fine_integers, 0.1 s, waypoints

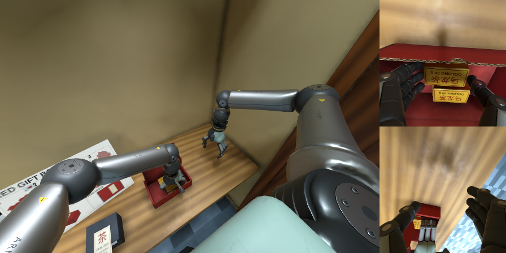R 465 -403 958, -5 13 -99, -93 -38 0, 84, tips 0 -51 145, 23 51 147, 0 51 147, -23 51 147. L 465 -142 827, 13 0 -99, -2 100 0, 78, tips 0 54 145, 23 -42 147, 0 -42 147, -23 -42 146. Base. Camera 128 -48 1549, 64 -39 -66, -52 -86 0
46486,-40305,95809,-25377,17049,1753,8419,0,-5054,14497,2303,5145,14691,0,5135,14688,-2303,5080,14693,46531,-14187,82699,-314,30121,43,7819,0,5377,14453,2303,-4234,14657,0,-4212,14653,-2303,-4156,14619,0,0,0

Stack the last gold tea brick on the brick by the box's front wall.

46940,-40031,95889,-25290,17237,1699,7064,0,-4697,14494,2303,4046,14691,0,4037,14688,-2303,3981,14693,46425,-14163,83398,-307,30130,114,7942,0,5472,14453,2303,-4379,14657,0,-4358,14653,-2303,-4305,14619,-42,9,-1
